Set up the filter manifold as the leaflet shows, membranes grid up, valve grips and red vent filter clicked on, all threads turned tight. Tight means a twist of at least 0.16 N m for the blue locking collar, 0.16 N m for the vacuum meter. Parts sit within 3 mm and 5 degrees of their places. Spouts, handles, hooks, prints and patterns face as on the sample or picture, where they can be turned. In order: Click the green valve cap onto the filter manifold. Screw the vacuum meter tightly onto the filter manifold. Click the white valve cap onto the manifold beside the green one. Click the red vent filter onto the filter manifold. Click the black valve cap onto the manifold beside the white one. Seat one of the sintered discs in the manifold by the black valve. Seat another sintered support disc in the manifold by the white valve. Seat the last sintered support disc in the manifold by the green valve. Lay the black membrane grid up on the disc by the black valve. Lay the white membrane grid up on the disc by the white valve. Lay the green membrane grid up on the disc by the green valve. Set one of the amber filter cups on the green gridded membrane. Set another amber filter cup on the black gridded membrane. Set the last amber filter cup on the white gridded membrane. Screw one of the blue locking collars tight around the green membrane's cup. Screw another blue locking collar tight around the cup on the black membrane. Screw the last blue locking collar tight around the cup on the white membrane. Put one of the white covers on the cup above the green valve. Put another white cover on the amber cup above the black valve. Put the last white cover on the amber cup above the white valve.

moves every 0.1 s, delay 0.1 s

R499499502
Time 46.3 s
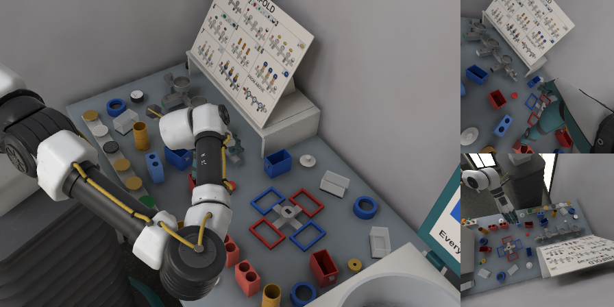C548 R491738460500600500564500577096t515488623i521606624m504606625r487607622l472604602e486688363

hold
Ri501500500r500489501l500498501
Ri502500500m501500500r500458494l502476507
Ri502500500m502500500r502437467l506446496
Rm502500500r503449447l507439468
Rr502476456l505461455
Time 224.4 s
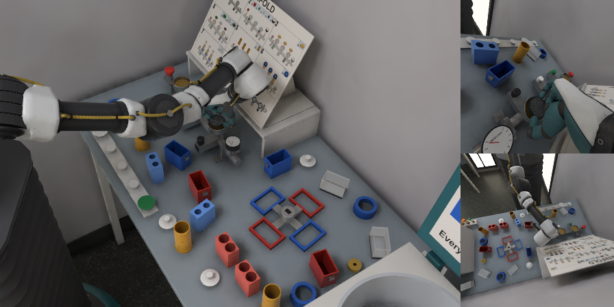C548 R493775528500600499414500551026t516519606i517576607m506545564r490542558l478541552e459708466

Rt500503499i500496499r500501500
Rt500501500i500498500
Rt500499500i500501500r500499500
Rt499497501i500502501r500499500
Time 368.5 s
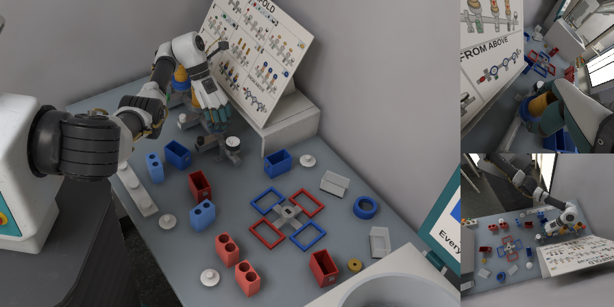C548 R493769528500600500556500417052t515513624i521581625m504580625r488575622l473576609e450715474

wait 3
R499496499
R499495499
hold
hold
R499495499500498499500t501511499i499493499m500496499
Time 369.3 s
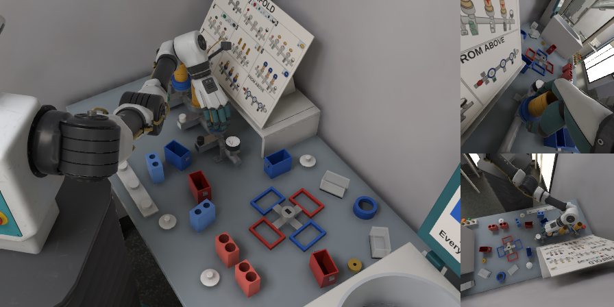C548 R493769528500600500554500416052t515513624i521581625m504580625r488575622l473576609e450714475

R499495499500492500500t500502500i500499500m500499500
R499495499500476500500t500498500i500502500m500502500r500502500l500502500
R499496499500460500500t500496500i501504500m500504500r500504500l500504500
R498499498500449500500t500495500i500505500m500505500r500509500l500510500
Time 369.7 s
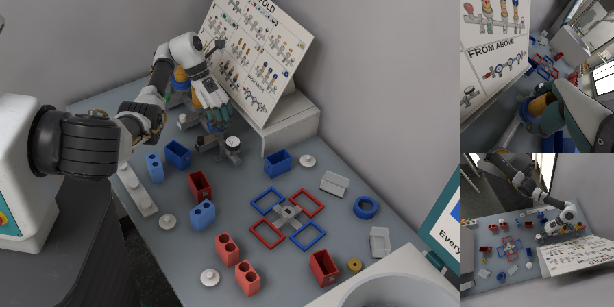C548 R493768528500600500571500430056t515511624i521583625m504582625r488576622l473577609e448719471

R499500498500444500500r500510500l501507500
R499500499499443500500t500498500i500501500
R499499499499443499500l500503500
R499499499500443499500t500501500i500499500
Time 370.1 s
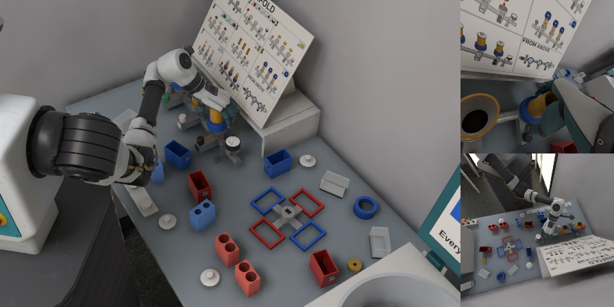C548 R493768528500600499600500502064t515507624i521586625m504586625r488586622l473585609e443735455

R499499499500443500500
R499498499500442500500
R499498499500443501500
R499499499500444501500
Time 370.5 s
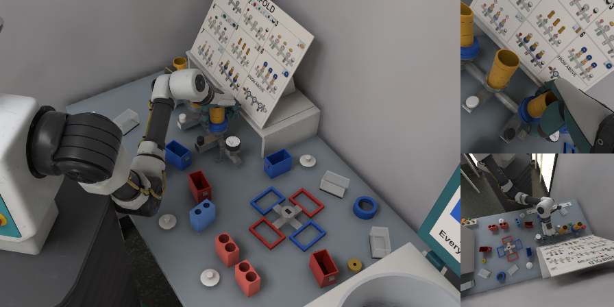C548 R493768528501600499567500575063t515508624i521586625m504586625r488586622l473588610e449744439

R498499500500444501500
R498498500500444501500
R498498500499443501500
R499498500499443501500
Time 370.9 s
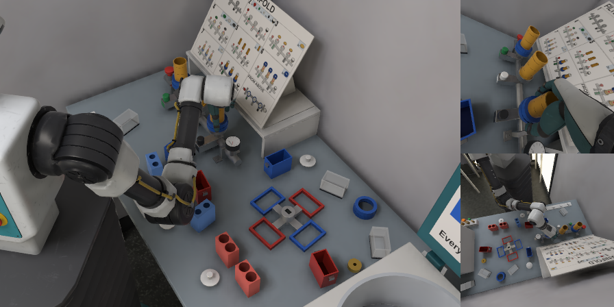C548 R493768528502600500493501600063t515508624i521586625m504586625r488586622l473588610e467742432

R499498500499442502500
R499498499499443502500
R499497499500445502500
R499497499500449501500
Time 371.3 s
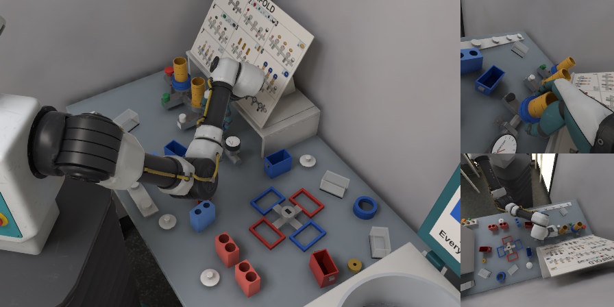C548 R493769528502600500422502563063t515508624i521586625m504586625r488586622l473588610e479732442

R499497500499453501500
R499497499499458501500
R498497499500465500500
R498499498500473500500
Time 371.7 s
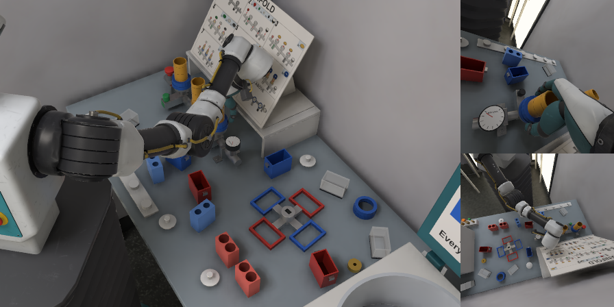C548 R493769528500600500400500503063t515508624i521586625m504586625r488586622l473588610e477717462

R498499498500483500500
hold
hold
hold
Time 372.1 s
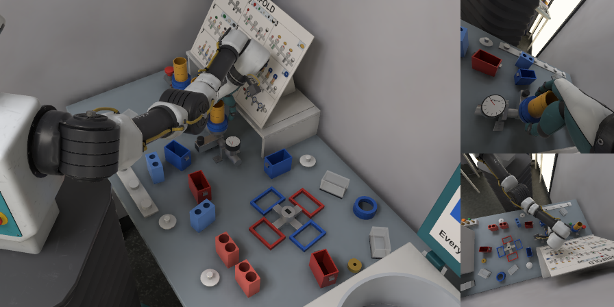C548 R493769528500600500401500483063t515508624i521586625m504586625r488586622l473588610e475708470

hold
hold
R498499498
hold
hold
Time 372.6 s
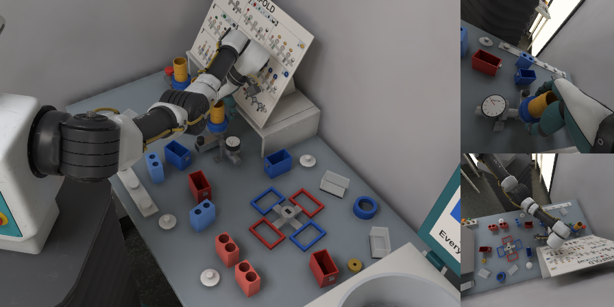C548 R493769528500600500401500483063t515508624i521586625m504586625r488586622l473588610e475708470

hold
Rt500506500i500494500m500495500r500495500l500497500
R498498499500502500500
R498498499500506500500i500495500m500495500r500495500l500497499
R499498498500512500500t500499500i499500500m500495500r500495500l500497499
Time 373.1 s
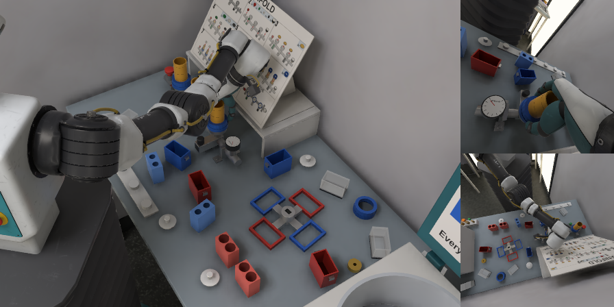C548 R493769528500600500401500485056t515511624i521582625m504582625r488582622l473585610e475709470

R499499498500522499500i499500500m500495500r500495500l500496500
R499499498500532499500t501501500i500499500m501500500r500495500l500494500
R499499498501538500500t501509500i500495500m500499499
R499498499501544500500t501516499i500491500m500496499
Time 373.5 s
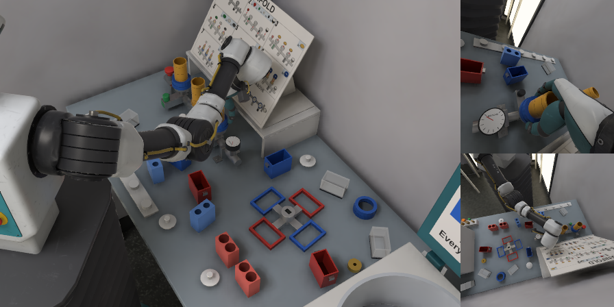C548 R493769528501600499402501521056t515510624i521582625m504581626r488576622l473579609e477719460

R499498499500550500500t501520498i499490499m500493499
R499498499501555500500t501518498i499490499m500493499
R499498500501557500500t501518497i500488498m500491498r500499500l500499500
R499498500501559500500
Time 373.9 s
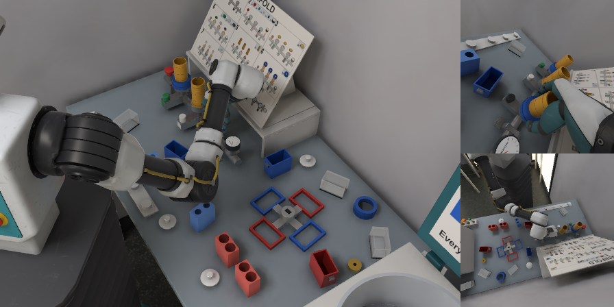C548 R493769527501600499440501580053t515514625i521581626m504581626r488575622l473578609e479733440

R499498500500558500500
R499498500500557499500i499488499
R499498499500557499500
R499498499500557499500
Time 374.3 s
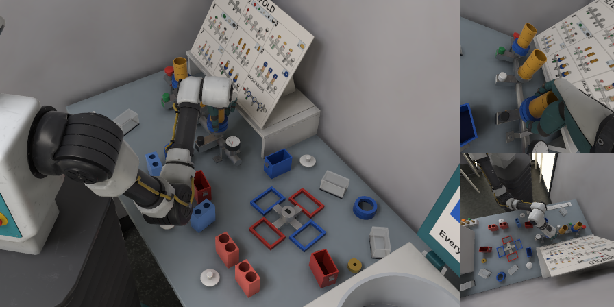C548 R493769528500600500519500598053t515513624i522581625m504581625r488575622l473577609e466743432

R500498499500556499500
R500498498500557499500
R499498498499558499500
R499497498499558499500
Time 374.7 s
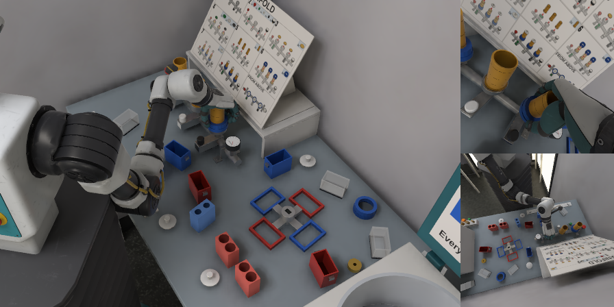C548 R493770528500600500585500553053t516513624i521581626m504581625r488575622l473577609e448744440

R499497498499559499500
R499497498500558499500
R499497498500558499500
R499497498500555500500
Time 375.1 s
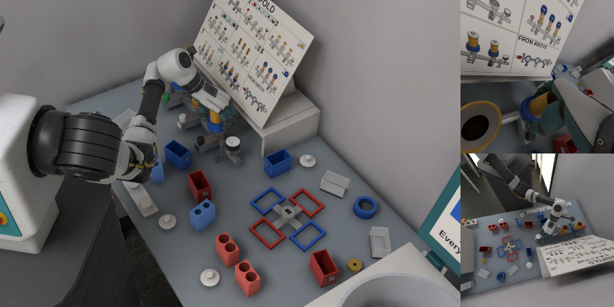C548 R493770528500600501596500473053t516513624i522581626m504581625r488575622l473577609e443734456

R499497498499551500500
R499497498499543500500
R498496498500526500500
R498496498500512500500
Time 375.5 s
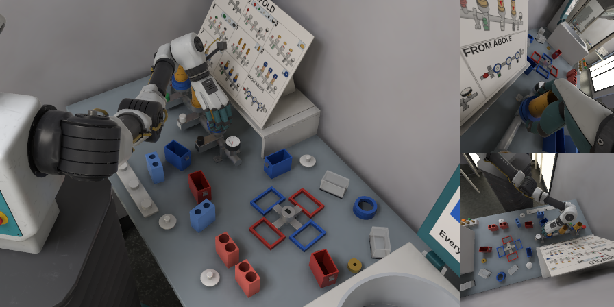C548 R493770528500600500558499419053t516513624i521580626m504580625r488575622l473577609e449717472

R498496498500504500500
Rt499519498m501493499
hold
hold
R499498498500500500500
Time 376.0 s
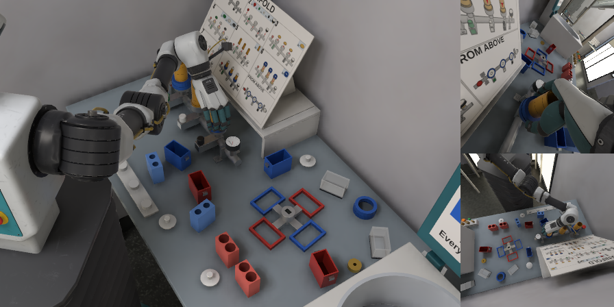C548 R493770528500600500553500415053t516512625i522580626m504580626r488575622l473577609e450713475

hold
hold
hold
R498497499500496499500t498514498i499493499m500495499
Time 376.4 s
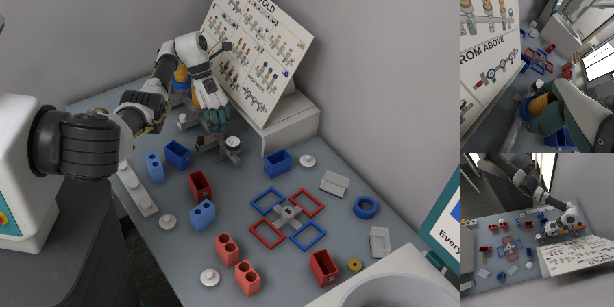C548 R493770528500600500552500415053t516512625i522580626m505580626r488575622l473577609e450713475

R498497499500490499500t500504500i500498500m500499500
R498497499500475500500t500499500i500501500m500501500r500501500l500501500
R498497499500461500500t500497500i500503500m500503500r500504500l500504500
R498498498500451500500t500495500i500505500m500505500r500507500l500507500
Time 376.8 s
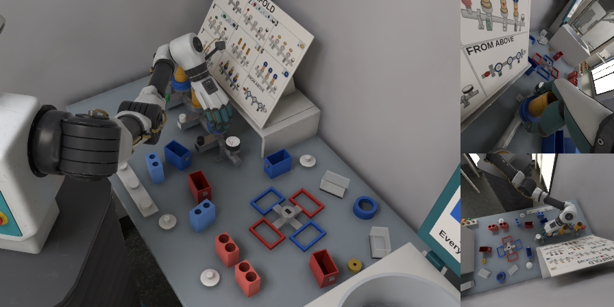C548 R493769528500600500570500429056t516511625i522582626m504581626r488575622l473577609e448718472

R499499499500445500500t499496500i500505500m500505500r500511500l500510500
R499499499500442500500t499498500i500503500
R499498499500442500500i499500500
R500498499500443500500t499501500l500501500
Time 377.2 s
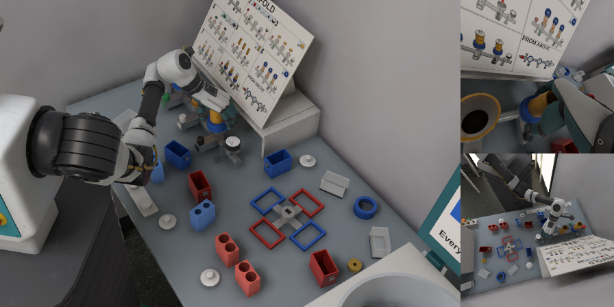C548 R492769528500600499600500500065t516507625i522587626m504586626r488586622l473588609e443735455

R499499499500443500500
R499499499501443500500
R499499500501442500500m500499500
R499498500500443500500
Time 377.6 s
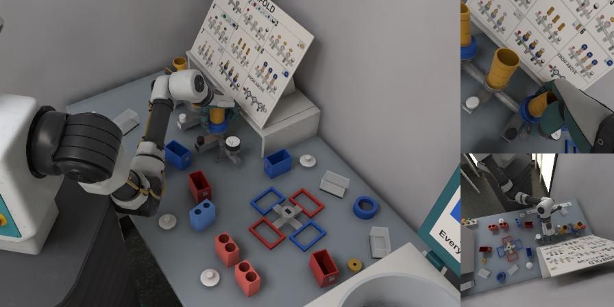C548 R493769527500600499568500573063t515508625i521586626m504586626r488587622l472588609e448744439

R499498499500445500500
R499498499500444501500
R499499499499443501500
R499498500499443501500
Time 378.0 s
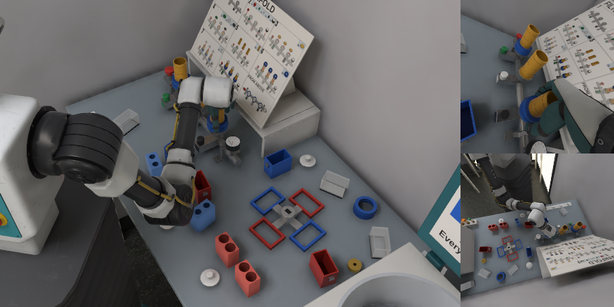C548 R493769527502600500494500600063t515508625i521586626m504586626r488587622l472588609e467743432

R499498500500442501500
R499498500500443502500
R499498500499444502500
R499497499499448501500
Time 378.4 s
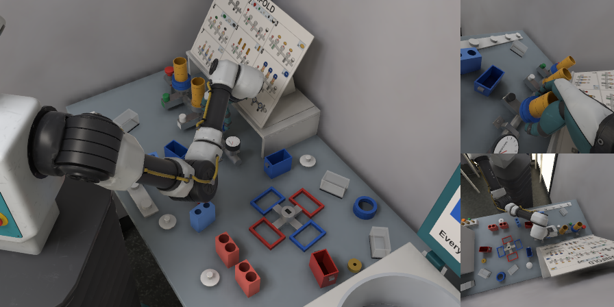C548 R493770528501600500423501564063t515508625i521586626m504586626r488587622l472588609e479733441

R499497499499454501500
R499497499499460500500
R499497499500465500500
R498498499500473500500
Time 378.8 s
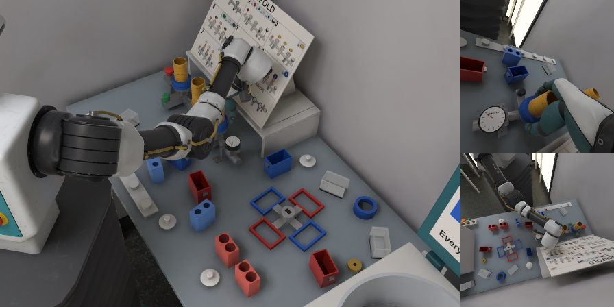C548 R493770528501600500400501505063t515508625i521586626m504586626r488587622l472588609e477718461

R498499498500482500500
R498498498500491500500
hold
hold
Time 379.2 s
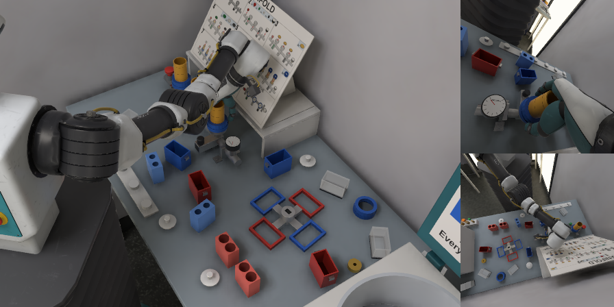C548 R493770528500600500402500482063t515508625i521586626m504586626r488587622l472588609e474708470

hold
R499498499500501500500t500504500i500496500m500495500r500496500l500495500
R499498499500503500500
R499498498500507500500m500494500r500495500l500495500
R498498498500512499500t500504500i500496500m500494500r500495500l500495500
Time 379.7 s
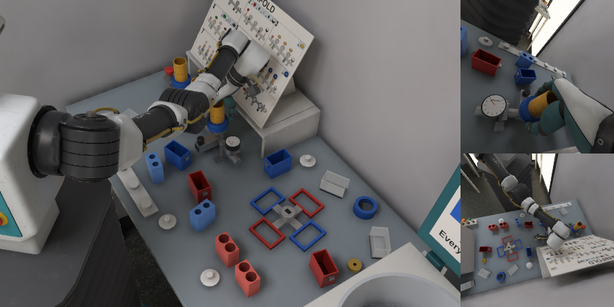C548 R493770528500600500401500484057t515510625i521583626m504582626r488584622l473584609e475708470

R499499498500522499500t500499500i500496500m500499500r500495500l500495500
R499499498501531500500i500500499m500500499r500495500l500495500
R500498498501537500500t501507500i500498500m500497499r500496500
R500498498500544500500t501515499i500494500m500494499
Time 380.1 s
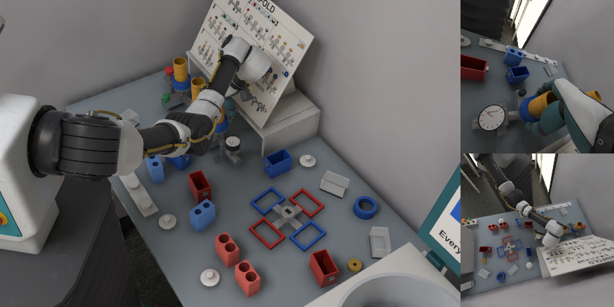C548 R493770528501600500401501514056t514510625i521581626m504581626r488578622l473578609e477719460

R499498499500551500500t502520497i500490499m500492498
R498499499501555500500
R499499500501557499500t501518497i499488498m500489498r500498500l500498500
R499498500501559499500
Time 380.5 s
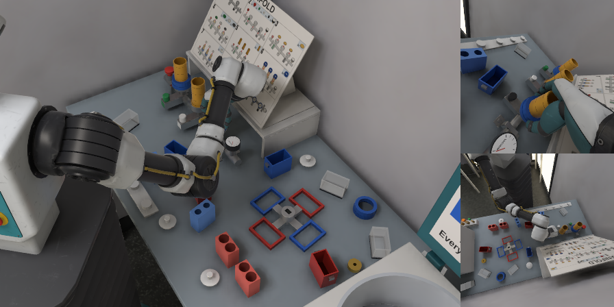C548 R493770527501600499432501573053t515513624i521581625m504581625r488576622l472577609e479733440

R499498500501558499500l500499500
R499498499501558499500i500489499m500490498
R500498499500557499500
R500498499500556499500
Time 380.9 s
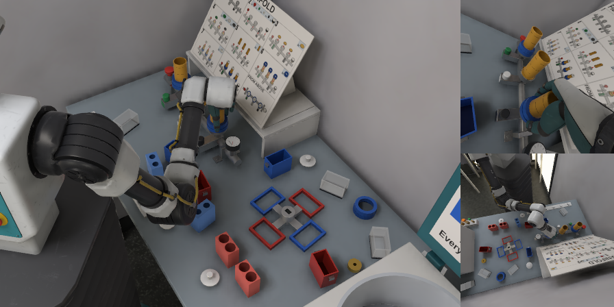C548 R492770528500600500509500600052t515513624i521581625m504581626r488574622l472575609e466743432

R500498499500558499500
R499498498500558499500
R499498499499558499500
R499498499499558499500
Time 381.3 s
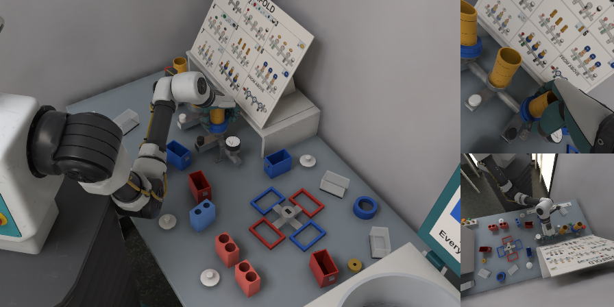C548 R493770528499600501579500562052t516513624i522581625m504581626r488574622l472575609e448744439

R499497499499559499500
R499497498499559499500
R499497498500558499500
R499497498500554499500
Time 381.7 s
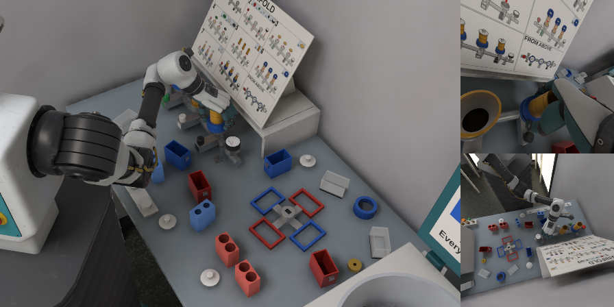C548 R493770528500600500598500482052t516513624i522581625m504581626r488574622l472575609e443734456

R499497498500551500500t498518497
R498497498500543500500
R498496498500527500500
R498496498500512500500
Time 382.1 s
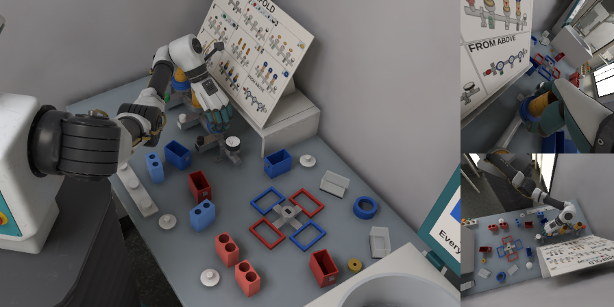C548 R493770528500600500562500422053t515513624i522580625m504580626r488574622l472575609e449717472

R498496498500504500500
hold
hold
R498498498500500500500
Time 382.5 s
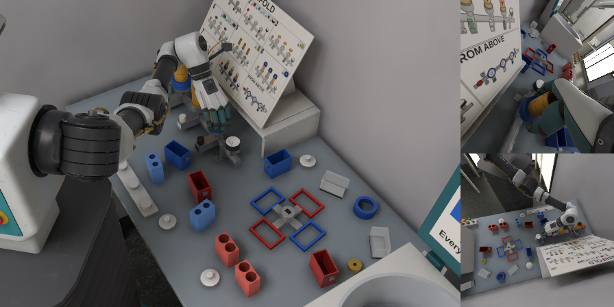C548 R493770528500600500553500415053t515512624i522580625m504580626r488574622l472575609e450714475

hold
hold
hold
R498497498i499491499m500492499
R498497498500496500500t499509499i499496499m500496499
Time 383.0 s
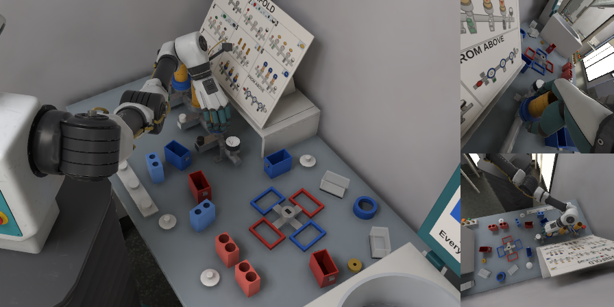C548 R493770528500600500552500415053t515512624i522580625m504580626r488574622l472575609e450713475

R498497499500490500500t500499500i500501500m500501500
R497497499500474500500t500498500i500502500m500503500r500503500l500503500
R498497499501459500500t499496500i500504500m500505500r500505500l500505500
R498499498501449500500t499496500i500505500m500506500r500513500l500512500
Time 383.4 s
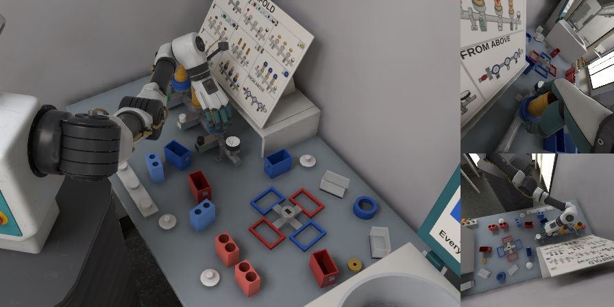C548 R493770528500600499565500424056t516510624i521582625m504581626r488574622l472576609e448718472

R499499499500445499500i500504500m500504500
R499500499500443499500t500499500i500502500r500507500
R499499500500443500500t500501500
R500498499500442500500i500499500
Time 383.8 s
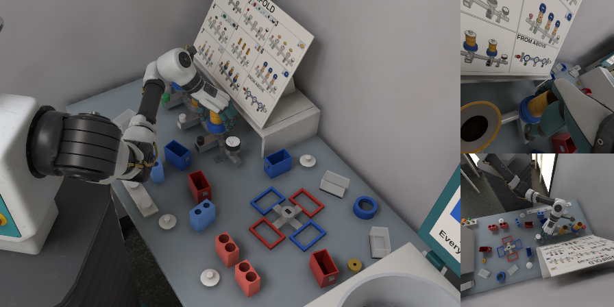C548 R492770528500600500600500491065t515507624i521587625m504586626r488586622l472588609e443736454

R499498499500443500500m500499499
R499498499500443500500
R499499499500443500500
R499499499500443500500
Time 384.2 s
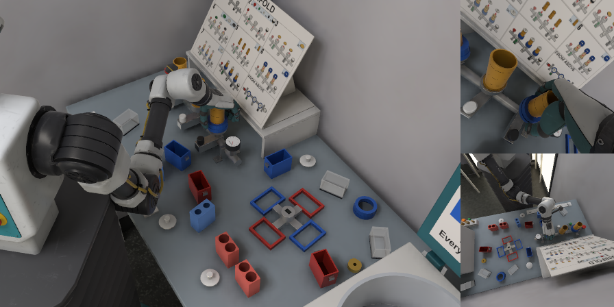C548 R493770527500600499574500567063t515508624i521586625m504585625r488587622l472588609e448744439

R499499500500443501500
R499498500500444501500
R499498499500444501500
R499498499500443501500
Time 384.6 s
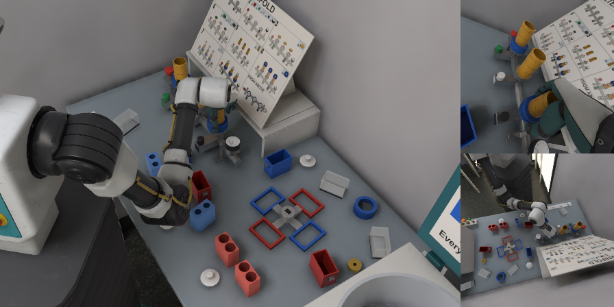C548 R493770528502600499502501600063t515508624i521586625m504585625r488587622l472588609e467743432

R499498500499443502500
R499498500499444502500
R499497500499444501500
R499497499500449501500
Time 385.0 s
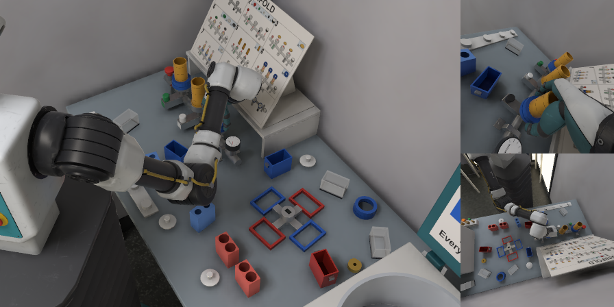C548 R493770528501600499428501570063t515508624i521586625m504585625r488587622l472588609e479732442

R498497499500455501500
R498497499500460501500
R499497499499466500500
R499498499499473500500
